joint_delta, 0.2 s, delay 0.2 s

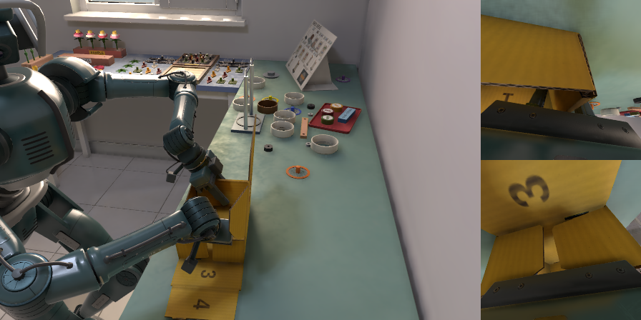R joints 67 30 -68 79 98 -74 -52, 522 -55 779, -6 58 -81, -100 -7 3, 70. L joints 84 30 -94 107 -130 88 -97, 516 114 791, 52 16 -84, -9 99 13, 43. Torso joints 252. Base. Camera 721 -722 1415, -16 84 -51, 98 19 0

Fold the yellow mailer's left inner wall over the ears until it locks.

R488492497479508499487501 L488535519515504455504486
